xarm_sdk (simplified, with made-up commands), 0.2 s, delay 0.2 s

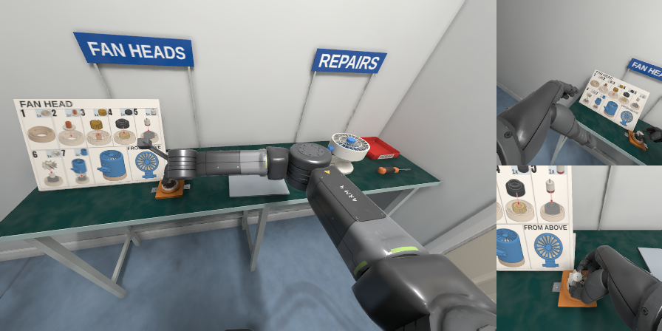R 645 23 63, 27 51 -82, 87 -50 -3, 22, tips 14 21 124, 15 70 125, 7 45 63, -11 43 56, -22 42 51. L 380 437 285, 58 -64 -50, -80 -56 -22, 96, tips 15 12 123, 21 -106 124, 4 -106 125, -13 -107 122, -28 -104 102. Base. Head -25 32. Camera 152 -35 483, 68 -36 -64, -41 -91 7
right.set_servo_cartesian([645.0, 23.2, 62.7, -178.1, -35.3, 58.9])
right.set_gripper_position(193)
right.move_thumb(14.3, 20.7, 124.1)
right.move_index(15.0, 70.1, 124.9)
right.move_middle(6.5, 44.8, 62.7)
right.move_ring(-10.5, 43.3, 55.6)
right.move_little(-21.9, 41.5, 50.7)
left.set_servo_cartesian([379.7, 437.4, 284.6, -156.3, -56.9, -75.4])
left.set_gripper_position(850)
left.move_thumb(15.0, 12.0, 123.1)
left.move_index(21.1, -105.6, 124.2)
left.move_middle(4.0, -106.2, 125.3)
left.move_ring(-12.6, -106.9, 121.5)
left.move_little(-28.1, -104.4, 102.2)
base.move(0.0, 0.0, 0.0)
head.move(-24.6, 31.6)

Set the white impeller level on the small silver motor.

right.set_servo_cartesian([644.5, 23.6, 58.8, -178.1, -35.3, 58.9])
right.set_gripper_position(64)
right.move_thumb(15.1, 37.7, 120.3)
right.move_index(16.8, 54.7, 121.2)
right.move_middle(6.6, 44.6, 63.3)
right.move_ring(-10.3, 42.8, 55.7)
right.move_little(-21.4, 41.2, 51.0)
left.set_servo_cartesian([379.7, 437.3, 284.5, -156.5, -56.9, -75.2])
base.move(0.0, -0.1, 0.0)
